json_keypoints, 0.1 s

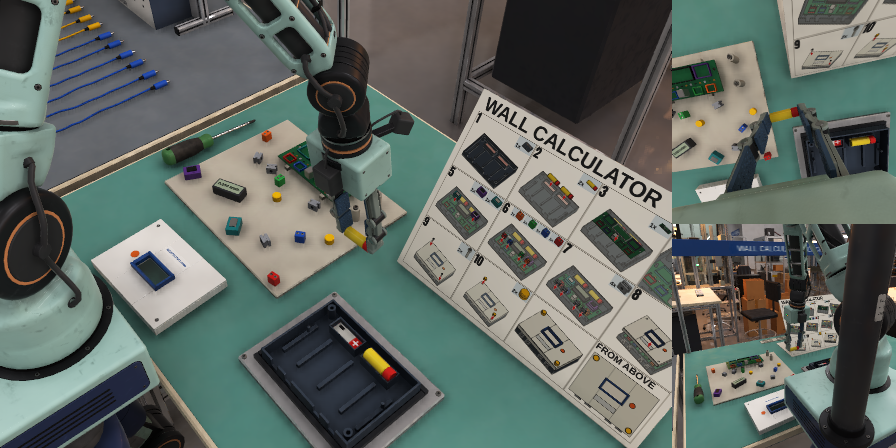R 450 -57 104, 14 0 -99, 8 -100 1, 49. Base. Camera 14 -519 790, 44 52 -73, 76 -65 0
{"arm": {"points": [433.7, -57.1, 223.0, 447.9, -22.9, 103.8, 453.1, -91.3, 104.6]}, "base": [0.0, 0.0, 0.000]}

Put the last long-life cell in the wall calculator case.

{"arm": {"points": [394.1, -93.5, 223.1, 409.1, -64.2, 104.0, 411.0, -123.0, 104.3]}, "base": [-0.2, -0.2, 0.000]}
